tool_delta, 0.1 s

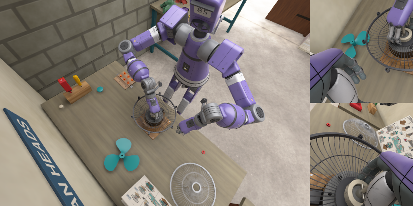R 67 883 441, 0 100 0, 38 0 -92, 57, tips 15 11 124, 24 83 126, 7 83 126, -10 41 63. L 233 755 284, 25 97 6, 95 -26 20, 46, tips 15 -16 124, 24 -77 126, 6 -77 126, -10 -40 66. Base. Camera 1040, 7 86 50, 100 -8 0

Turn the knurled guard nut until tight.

R498501500500500455499t500500500i500500500m500500500r500499503 L500500500500500500501t500500500i500500500m500500500r500500499 B500500500
